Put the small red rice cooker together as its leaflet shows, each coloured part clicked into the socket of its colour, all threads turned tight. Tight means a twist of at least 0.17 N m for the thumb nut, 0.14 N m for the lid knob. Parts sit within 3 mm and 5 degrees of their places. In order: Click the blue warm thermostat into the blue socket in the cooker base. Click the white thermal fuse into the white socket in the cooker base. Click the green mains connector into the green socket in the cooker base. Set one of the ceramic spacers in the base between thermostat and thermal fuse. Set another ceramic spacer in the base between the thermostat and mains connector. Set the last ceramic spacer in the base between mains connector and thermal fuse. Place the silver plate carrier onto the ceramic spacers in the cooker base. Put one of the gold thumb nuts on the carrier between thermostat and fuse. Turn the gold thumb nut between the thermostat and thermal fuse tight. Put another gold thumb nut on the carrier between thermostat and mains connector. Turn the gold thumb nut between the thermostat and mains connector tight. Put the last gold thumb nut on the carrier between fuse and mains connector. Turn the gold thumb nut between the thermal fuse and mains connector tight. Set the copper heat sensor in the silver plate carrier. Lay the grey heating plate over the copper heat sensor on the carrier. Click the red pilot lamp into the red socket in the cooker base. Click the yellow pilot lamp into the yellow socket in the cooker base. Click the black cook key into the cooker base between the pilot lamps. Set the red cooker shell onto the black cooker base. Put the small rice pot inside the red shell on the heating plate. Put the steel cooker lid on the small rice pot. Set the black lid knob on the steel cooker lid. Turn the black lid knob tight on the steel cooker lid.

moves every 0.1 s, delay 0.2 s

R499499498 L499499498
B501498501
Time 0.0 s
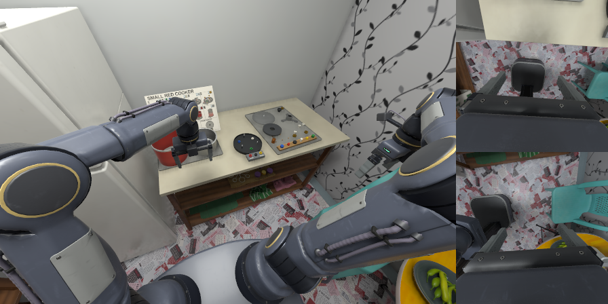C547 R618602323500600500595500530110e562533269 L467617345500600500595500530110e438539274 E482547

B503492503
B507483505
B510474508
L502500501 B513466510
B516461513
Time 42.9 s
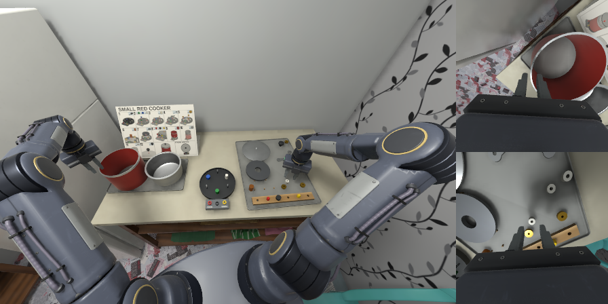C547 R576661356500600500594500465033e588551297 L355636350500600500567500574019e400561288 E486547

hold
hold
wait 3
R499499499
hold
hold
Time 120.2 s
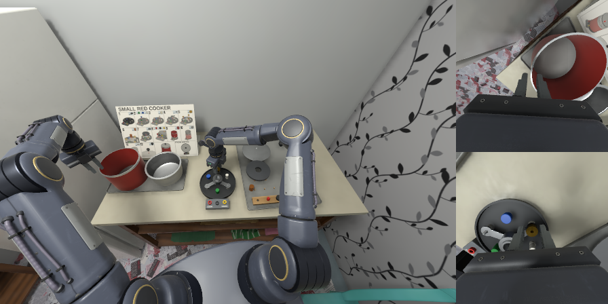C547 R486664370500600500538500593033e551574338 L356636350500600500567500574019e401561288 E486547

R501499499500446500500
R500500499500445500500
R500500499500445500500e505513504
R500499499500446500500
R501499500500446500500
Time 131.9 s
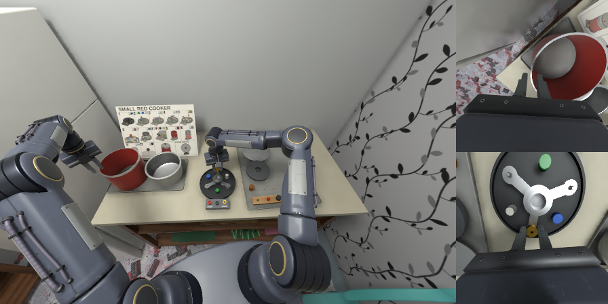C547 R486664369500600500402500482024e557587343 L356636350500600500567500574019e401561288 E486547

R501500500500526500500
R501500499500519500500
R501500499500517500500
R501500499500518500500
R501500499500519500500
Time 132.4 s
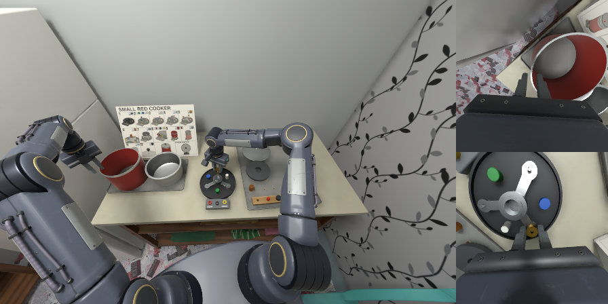C547 R486664369500600500411500546024e556584342 L356637350500600500567500574019e401561288 E486547

R501500499500530500500e497498499
R501500499500544500500
R501500499500551500500
R501500499500553500500e494491497
R501500499500552499500
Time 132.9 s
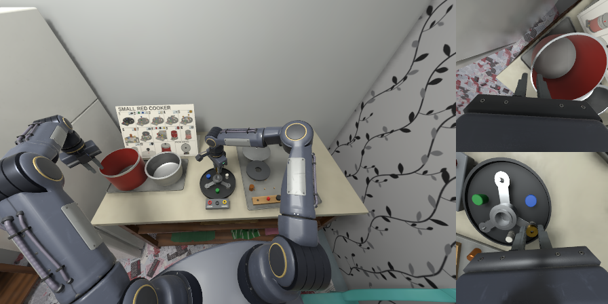C547 R486664369500600500439500579024e554581340 L356636350500600500567500574019e401561288 E486547

R501500499500553499500e493492497
R501500499500553500500
R501500499500554500500
R501500499500553500500e493491496
R501500499500553500500
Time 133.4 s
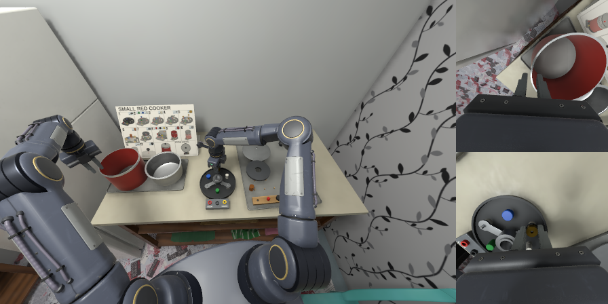C547 R486664370500600500533500594024e551575338 L356636350500600500567500574019e401561288 E486547

R501500499500553500500
R501500499500553500500e491492496
R501500499500553500500
R501500499500551500500
R501500499500540500500
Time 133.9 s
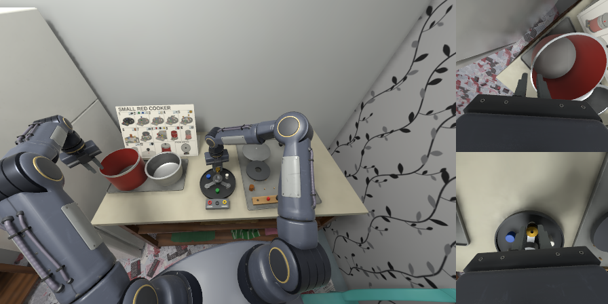C547 R486664370500600500599500513024e547570335 L356636350500600500567500574019e401561288 E486547

R501500499500526500500e495498499
R501500499500519500500
R501500499500518500500
R501500499500518500500
R501500499500519500500
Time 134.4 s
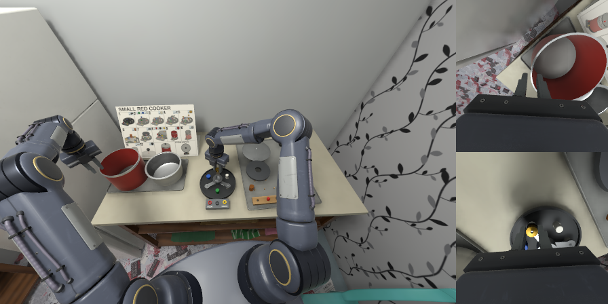C547 R486665370500600500588500452024e543566333 L356636350500600500567500574019e401561288 E486547

R501500499500530500500e493498498
R500500499500542500500
R500500499500532500500
R500500499500513500500
hold
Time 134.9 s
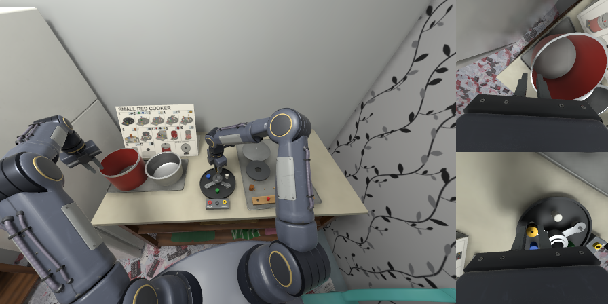C547 R486664370500600500550500413024e540563331 L356636350500600500567500574019e401561288 E486547

hold
R500500499500499500510
R500500499500500500508
R500500499500500500500
hold
R501499499500490500500
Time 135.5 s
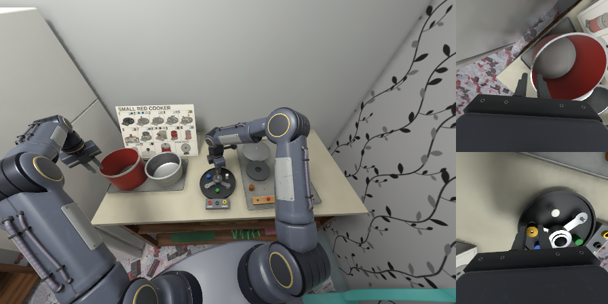C547 R486664370500600500539500408025e539563331 L356636350500600500567500574019e401561288 E486547

R501499499500469500500e508508506
R502499500500453500500
R502499500500447500500
R501499499500447500500
R501500499500448500500e511512508
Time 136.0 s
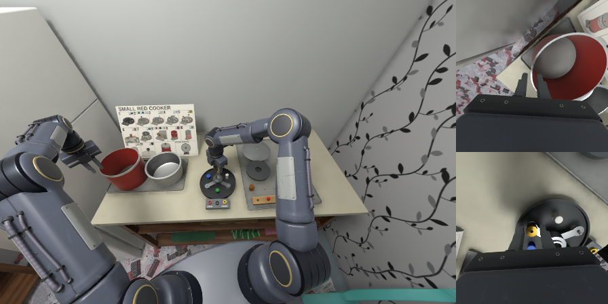C547 R486664369500600500572500431032e542565332 L356636350500600500567500574019e401561288 E486547

R500500499500447500500
R501500500500448500500
R501499500500448500500e509512507
R501499499500448500500
R501499499500446500500
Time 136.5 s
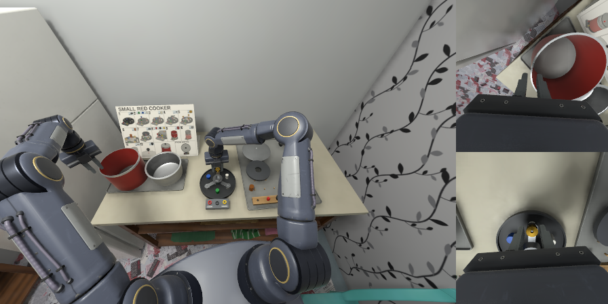C547 R486664369500600500597500524032e547570336 L356636350500600500567500574019e401561288 E486547

R501499499500448500500e507513506
R500500499500448500500
R501500499500447500500
R501499499500447500500
R501500499500447500500e506513505
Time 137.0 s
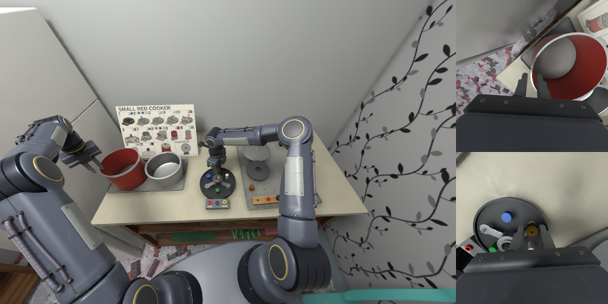C547 R486664369500600500533500595032e552576339 L356636350500600500567500574019e401561288 E486547

R500500500500447500500
R501499500500446500500
R500499499500448500500e505512504
R501500499500447500500
R501500499500446500500
